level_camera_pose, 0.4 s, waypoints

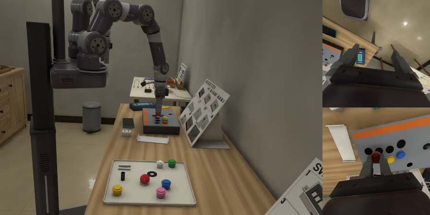R 14 402 1322, 1 100 -1, -9 1 100, 23. L -354 211 1697, 0 100 0, -41 0 91, 94. Base. Camera 1380, 2 28 96, 100 -7 0
R504600581501600499491501600023 L412553674500600500459500591094 B500500500

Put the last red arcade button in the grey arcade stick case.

R499603601500600500491500600000
